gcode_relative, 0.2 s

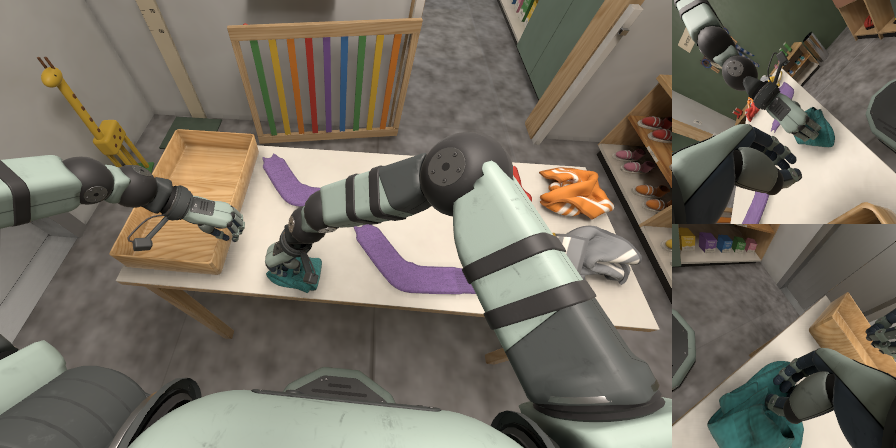R 388 139 31, 0 -22 -98, -3 98 -22, 13, tips 13 27 104, 17 53 106, 3 53 105, -10 48 102. L 418 262 125, 3 -9 -100, -16 98 -9, 6, tips 12 -30 105, 18 -48 105, 3 -48 105, -11 -49 102. Base. Head 5 58. Camera 123 9 687, 52 5 -85, 9 -100 0

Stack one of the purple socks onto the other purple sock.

T1 G91 G1 X-0.1 Y4.4 Z8.0 A1.7 B0.4 C0.0 S13.4
T2 G91 G1 X0.0 Y0.0 Z0.0 A0.0 B0.0 C0.0 S6.0
